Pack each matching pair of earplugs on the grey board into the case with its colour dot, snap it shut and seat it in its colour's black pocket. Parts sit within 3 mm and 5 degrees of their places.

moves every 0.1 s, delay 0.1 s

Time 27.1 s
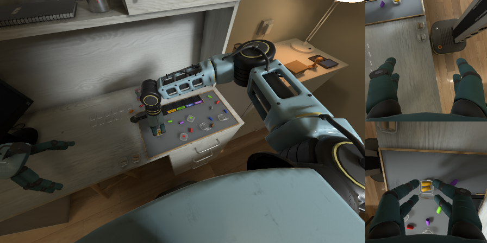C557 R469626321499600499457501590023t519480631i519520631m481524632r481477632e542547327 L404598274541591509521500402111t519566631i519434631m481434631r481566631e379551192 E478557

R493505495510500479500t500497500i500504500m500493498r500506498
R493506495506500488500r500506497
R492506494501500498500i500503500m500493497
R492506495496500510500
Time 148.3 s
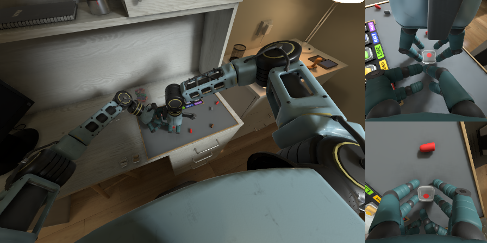C557 R491633328497600500487500401024t519480631i519520631m481522632r481478631e563548327 L479631332574567490487500401000t501500633i519487605m481487606r481512605e412583266 E478557

L507505498
Rm500470487 L505505499
Rr500530487 L503504499
R500500499500500501500 L502503499e506505500
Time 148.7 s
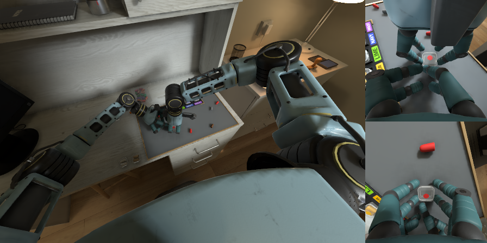C557 R491633328497600500487500401024t519480631i519520631m481522632r481478631e563548327 L481633332574567490487499401000t501500633i519487605m481487606r481512605e413584266 E478557

R501500499501500507500m500469487 L501502498
R501500498502500513500m500469486r500531487
R502499498502500518500
R503498499502500519500m500469486r500532486 L501501499
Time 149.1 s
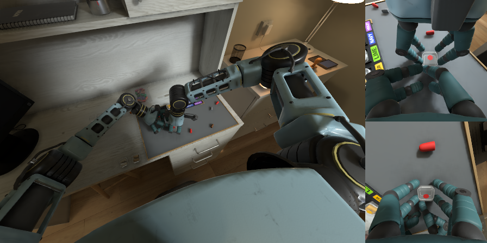C557 R491634328485599502487500401024t519480631i519520631m481522632r481477632e570549325 L481634332574567490487500401000t501499632i519487605m481487606r481512605e414585266 E478557

R502498499502500514500 Lt500501500
Rt500494500i500506500m500473488r500527488
Rt500489500i500511500m500479490r500522490
Rm500481490r500520490
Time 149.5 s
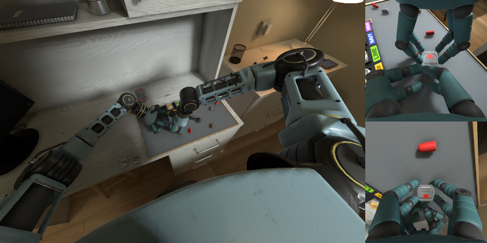C557 R491633328473596504487500401033t519475631i519524631m481522631r481477631e576551323 L481634332574567490487500401000t501499632i519487605m481487606r481512605e414585266 E478557

Rm500483491r500519491
Rm500484492r500517492
Rm500486493r500516493
Rm500487494r500515494
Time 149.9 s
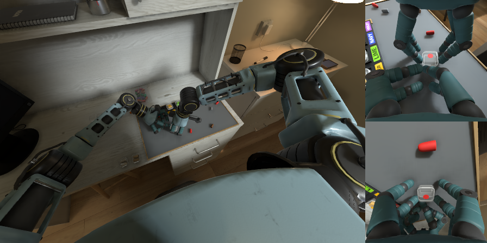C557 R491633328473596504487500401045t519469631i519531631m481522629r481477629e576551323 L481634332574567490487500401000t501499632i519487605m481487606r481512605e414585266 E478557

Rm500488496r500513495
Rm500490497r500512496 L500500499
Rm500491498r500510497 L498497499
Rm500492499r500509498 L497494499
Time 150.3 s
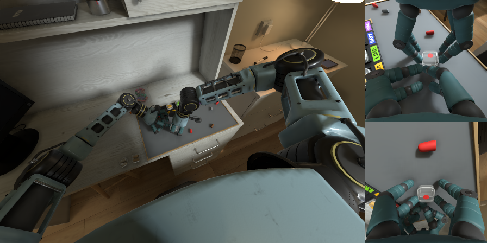C557 R491633328473596504487500401046t519469631i519531631m481523629r481477629e576551323 L481633332574567490487500401000t501500632i519487605m481487606r481512605e414585266 E478557

Rm500494499r500508499 L497493499
Rm500495499r500506499 L498495499
Rm500496500r500504500
Rm500497500r500503500
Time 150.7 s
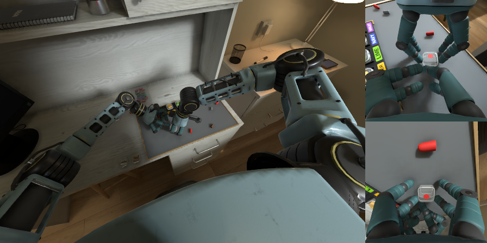C557 R491633328473596504487500401046t519469631i519531631m481524630r481477630e576550323 L480632332574567490487500401000t501500632i519487605m481487606r481512605e413585266 E478557

Rm500498500r500502500
Rm500499500r500501500
Rm500501500r500499500
Rm500502501r500498501
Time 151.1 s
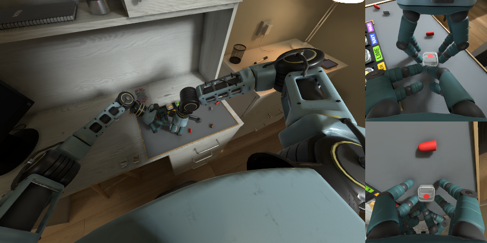C557 R491633328473596504487500401046t519469631i519531631m481525630r481476630e576551323 L480632332574567490487500401000t501500632i519487605m481487606r481512605e413585266 E478557

Rm500503501r500496501
Rm500504501r500495501
Rm500504500r500495500
Rr500496500
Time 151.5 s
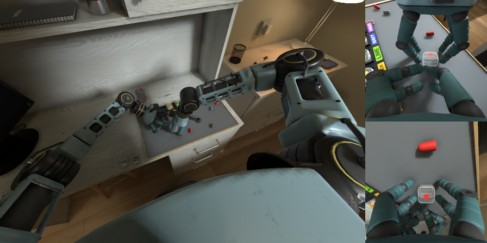C557 R491633328473596504487500401046t519469631i519531631m481529631r481471631e576551323 L480632332574567490487500401000t501500632i519487605m481487606r481512605e413585266 E478557

hold
Rm500501500
Rm500501500
R500499499500500499500 L500500498
R500498499499500495500 L501500496
R500496499499500490500 L503500495500501500500
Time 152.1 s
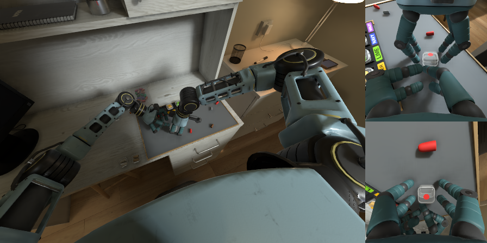C557 R491633328475597503487500401046t519469631i519531631m481531631r481469631e575550323 L480632331574567490487500401000t501500632i519487605m481487606r481512605e413585265 E478557

R500495498498500485500 L503501496
R500494498498500482500 L503502497
R500494498498500484500
R500495499498501487500t500505500i500495500m500495500r500505500
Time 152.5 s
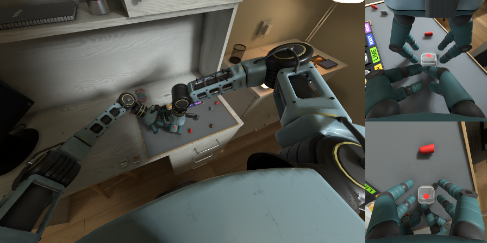C557 R492632328493600501487500401046t519469631i519531631m481531631r481469631e567548326 L481633331574567489486499401000t501500632i519487605m481487606r481512605e414585265 E478557

R500497499
R500498499t500505500i500495500r500505500
Rt500505500i500495500m500495500r500505500
Rt500503499i500497499m500497499r500503499
